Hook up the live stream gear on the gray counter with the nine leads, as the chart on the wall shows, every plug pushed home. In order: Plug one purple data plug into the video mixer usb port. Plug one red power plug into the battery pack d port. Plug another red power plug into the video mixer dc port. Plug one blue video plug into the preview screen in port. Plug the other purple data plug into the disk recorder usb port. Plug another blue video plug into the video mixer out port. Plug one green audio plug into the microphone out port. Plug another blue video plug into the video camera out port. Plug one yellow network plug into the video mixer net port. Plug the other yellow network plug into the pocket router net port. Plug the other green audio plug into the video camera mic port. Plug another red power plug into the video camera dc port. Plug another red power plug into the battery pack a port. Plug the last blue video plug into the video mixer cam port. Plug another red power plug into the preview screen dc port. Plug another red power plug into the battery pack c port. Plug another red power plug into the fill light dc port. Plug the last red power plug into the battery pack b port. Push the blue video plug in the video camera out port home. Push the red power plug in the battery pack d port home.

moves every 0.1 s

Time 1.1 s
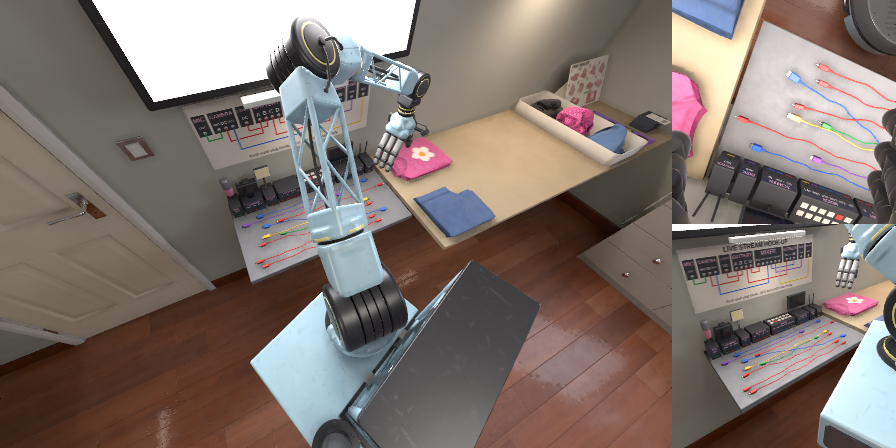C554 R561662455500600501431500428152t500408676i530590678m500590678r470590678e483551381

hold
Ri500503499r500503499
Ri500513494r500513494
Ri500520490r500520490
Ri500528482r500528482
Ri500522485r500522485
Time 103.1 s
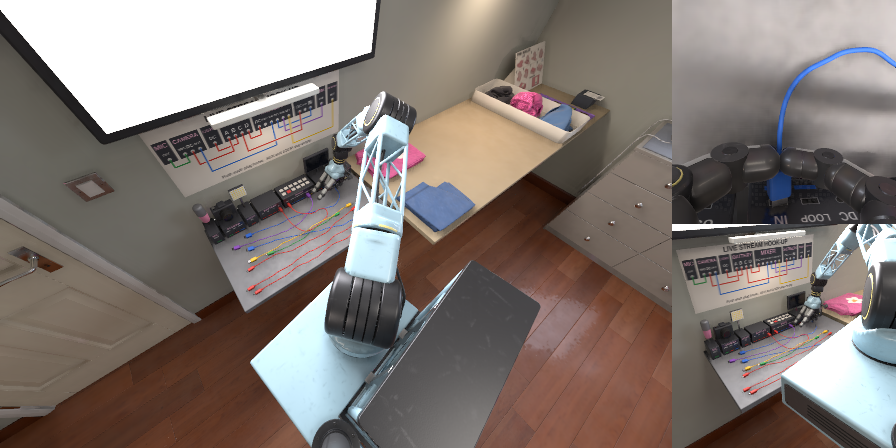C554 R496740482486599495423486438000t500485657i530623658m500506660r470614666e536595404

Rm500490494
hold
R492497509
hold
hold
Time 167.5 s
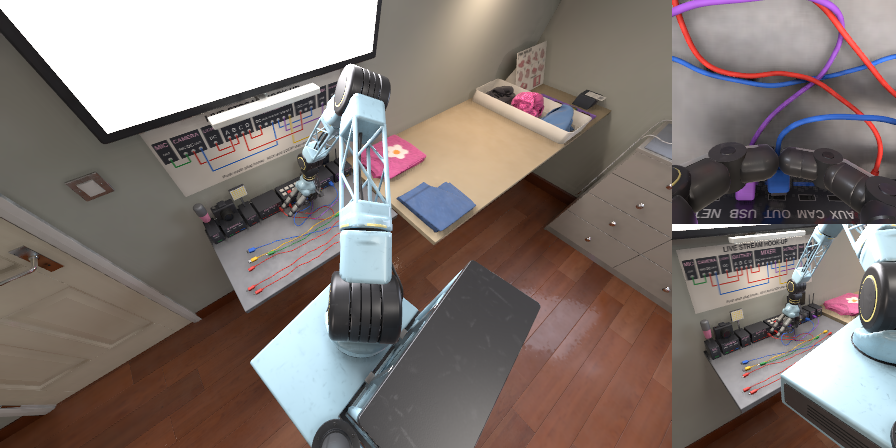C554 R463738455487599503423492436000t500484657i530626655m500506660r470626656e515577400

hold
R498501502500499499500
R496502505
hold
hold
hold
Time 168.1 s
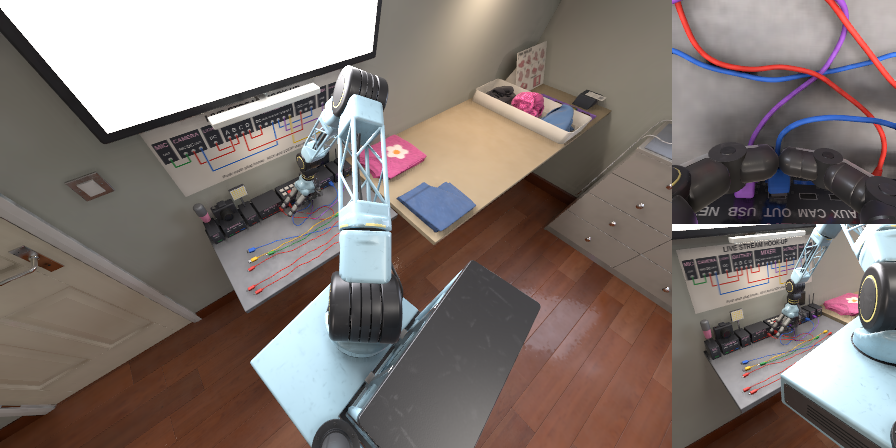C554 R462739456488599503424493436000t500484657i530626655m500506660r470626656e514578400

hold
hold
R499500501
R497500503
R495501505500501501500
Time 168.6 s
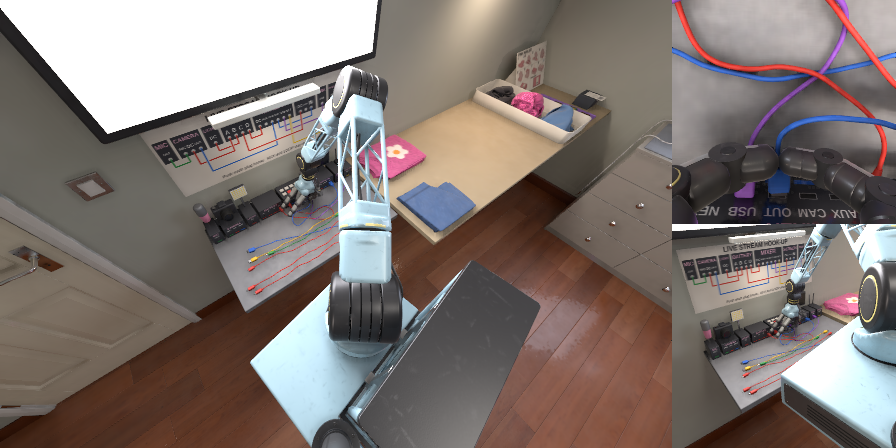C554 R462739456488599503424493436000t500484657i530626655m500506660r470626656e514578401

R494501506
R492501506
R492500507
R492500507
R492500508
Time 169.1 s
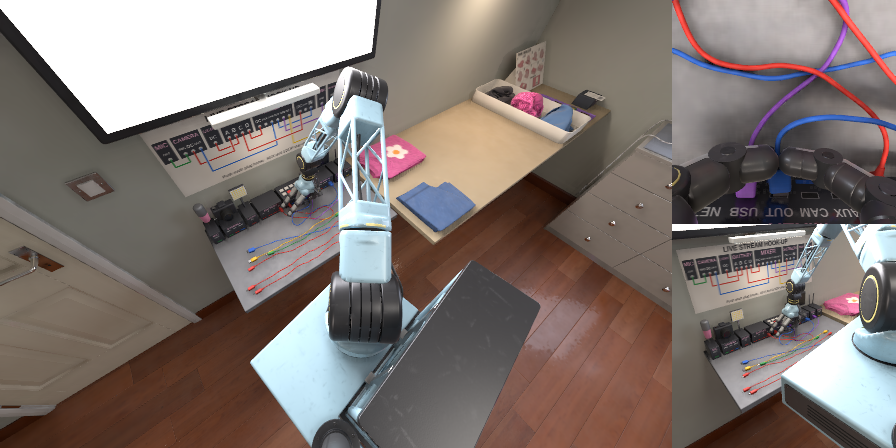C554 R461739457488599503423492437000t500484657i530626655m500506660r470626656e514579401

R491500508
hold
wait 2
R496499501
R501499496
R502500496499499500500
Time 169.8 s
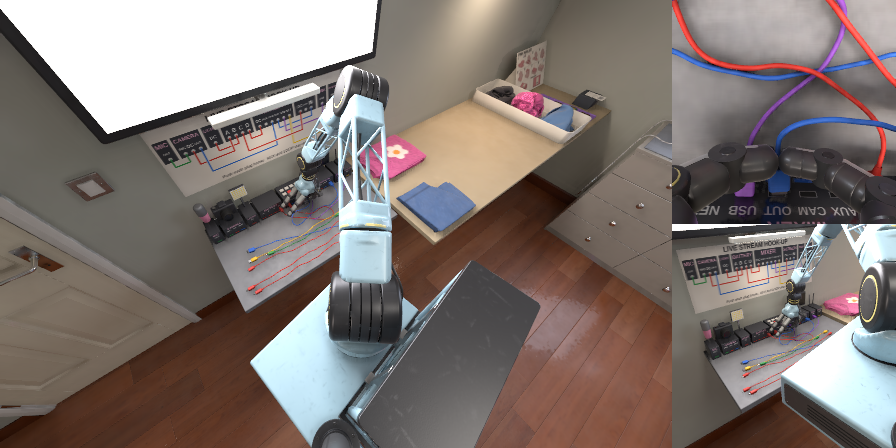C554 R462739456487599504423492437000t500483657i530626655m500506660r470626656e514577400

R501502498
hold
R501501500
hold
hold
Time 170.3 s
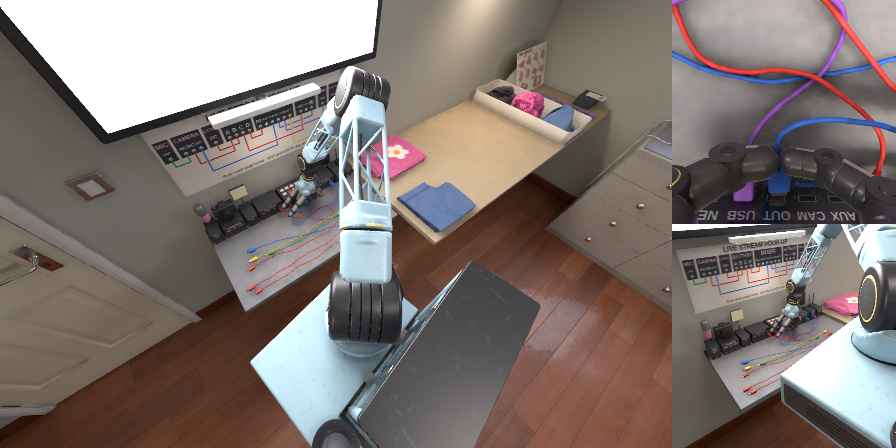C554 R462739456487599503424492436000t500484657i530626655m500506660r470626656e515578401

R499500499m500496498
R498500500
R498501502
R498501504
hold
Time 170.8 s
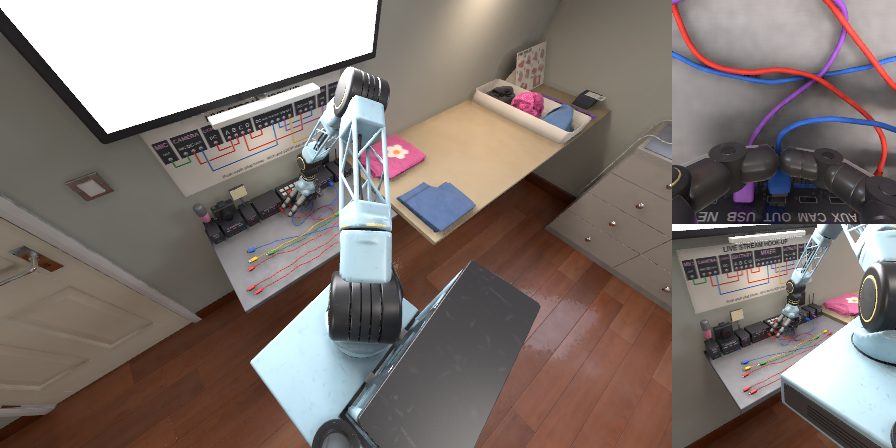C554 R462739456487599502424492436000t500484657i530626655m500506660r470626656e515579401

hold
R500500499
R502499497
R503498498502500501500
R502497500503500502500
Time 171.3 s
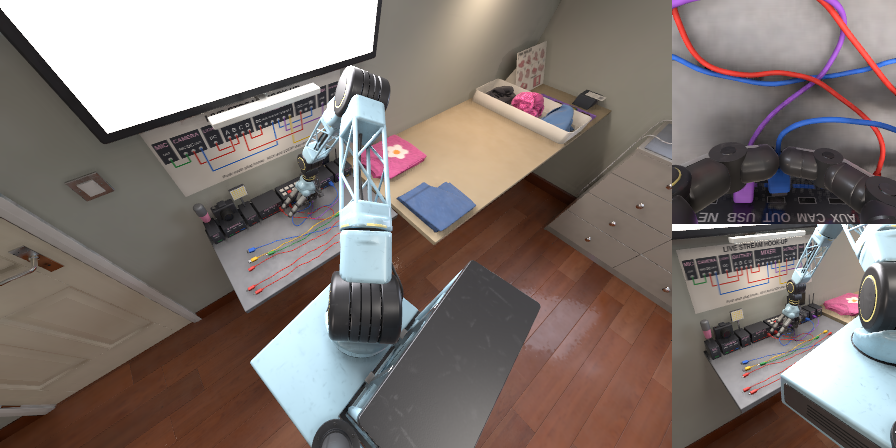C554 R463739455487599503424492436000t500484657i530626655m500506660r470626656e515578400

R499497504
R497498506
R497500505
R498500502
hold
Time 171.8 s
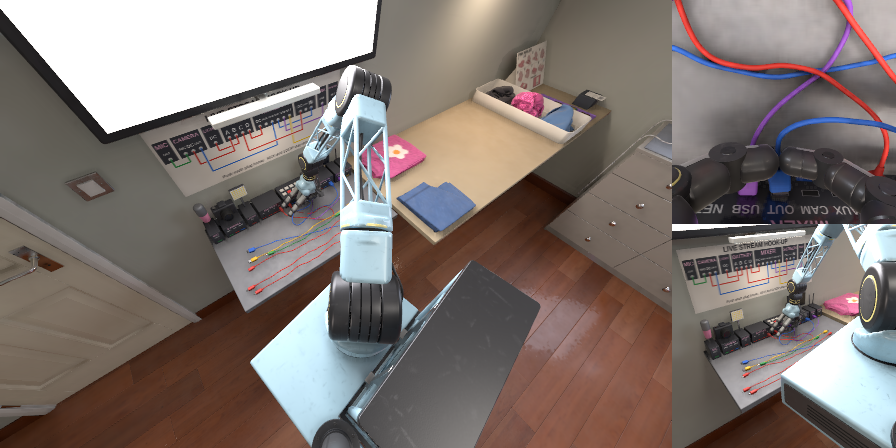C554 R462738457485599505424492436000t500484657i530626655m500506660r470626656e516577400

hold
hold
R496500503500501500500
R493501504
R491501505500501500500
R491501504500501500500
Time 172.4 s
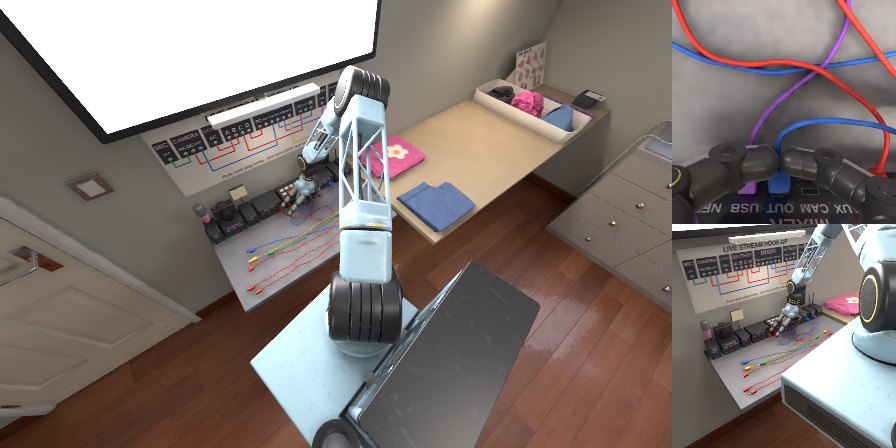C554 R461739457486599505423492437000t500484657i530626655m500506660r470626656e515578401

R491501505
R491501505
R491501506
R491501507
R491501508
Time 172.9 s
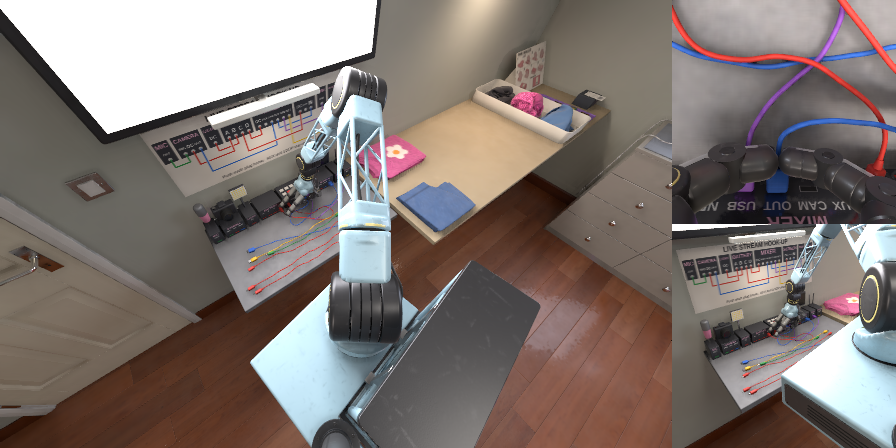C554 R460739458486599505422492438000t500483657i530626655m500506660r470626656e513578401

R500501501500500500500
hold
R500502500m500496498
Rt500502499
R499501501
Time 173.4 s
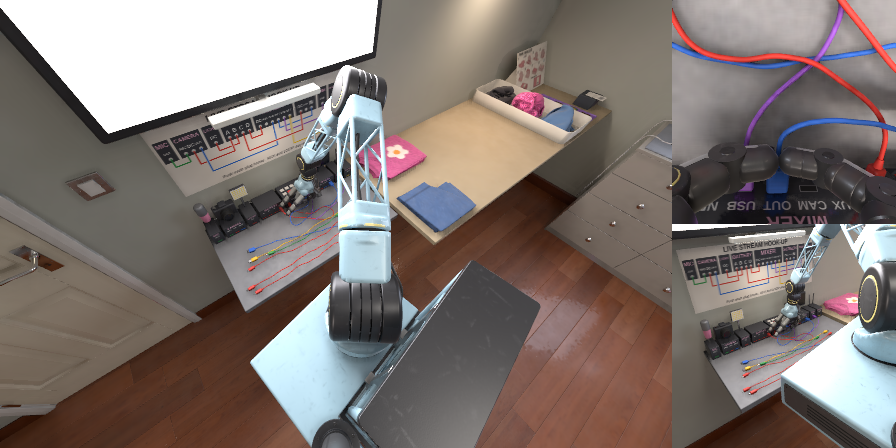C554 R460739457486599506421492439000t500483657i530626655m500506660r470626656e513577400

hold
R501500499
R502500498
R502500497
R502500498
